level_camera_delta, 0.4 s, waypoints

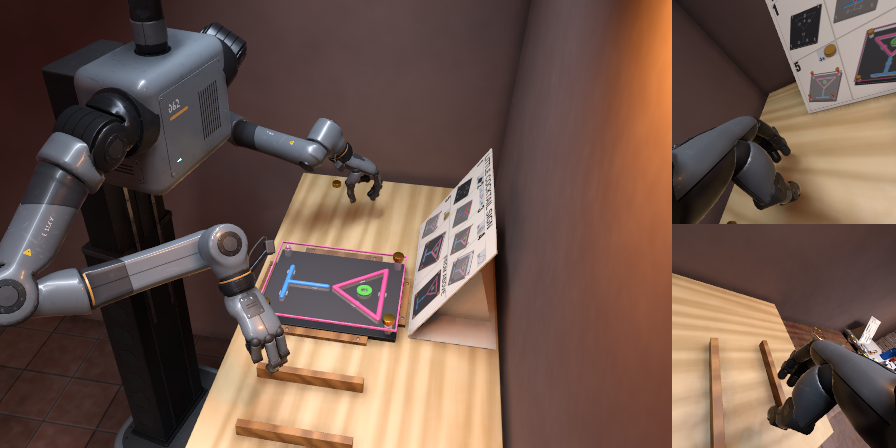R -117 864 775, 1 100 2, 56 1 -83, 38, tips 17 19 123, 26 74 124, 6 74 125, -13 40 66. L 83 920 1387, 0 100 -1, -92 -1 -39, 38, tips 16 -19 124, 26 -74 125, 6 -74 124, -13 -40 67. Base. Camera 1006, 1 59 81, 100 -1 0

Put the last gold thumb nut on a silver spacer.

R500500500500500500499t500500500i500500500m500500500r500500500 L457508617501447501499t500500500i500500500m500500500r500500500 B500500500
